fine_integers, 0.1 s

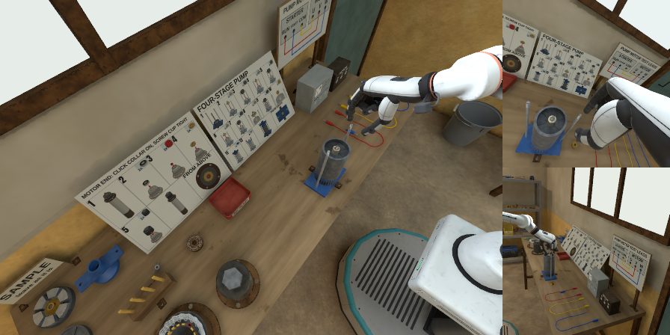R 573 -40 255, 14 12 -98, 95 -28 10, 24, tips 21 35 177, 21 98 178, 9 62 106, -14 57 94, -30 55 85. Base. Camera 468 521 802, 40 -36 -84, -75 -66 -8
57265,-4028,25456,-24910,-18730,-2947,2407,2137,3464,17676,2134,9829,17804,929,6173,10561,-1431,5699,9387,-3003,5523,8462,0,0,0

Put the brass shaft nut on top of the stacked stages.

57073,-5556,24324,-23467,-20507,-2373,2549,2116,3366,17694,2084,9939,17815,920,6175,10591,-1439,5697,9431,-2965,5521,8472,0,-1,0
